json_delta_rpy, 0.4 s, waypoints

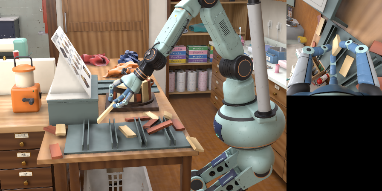R 530 196 122, 70 4 -72, -71 -4 -70, 28, tips 0 -16 143, 24 9 146, -23 9 145. Base. Camera 464 1737 633, -4 -95 -30, -100 4 0

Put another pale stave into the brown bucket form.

{"arm": {"position": {"x": 4.7, "y": -10.7, "z": 100.9}, "rotation": {"roll": 3.1, "pitch": 0.3, "yaw": -4.4}, "grip": 0.10, "thumb": {"thumb_x": 0.0, "thumb_y": -0.6, "thumb_z": 0.3}, "index": {"index_x": -12.4, "index_y": -2.4, "index_z": -4.0}, "middle": {"middle_x": 11.2, "middle_y": -1.8, "middle_z": -3.6}}, "base": {"forward": -0.1, "left": 0.2, "turn_left": 0.0}}
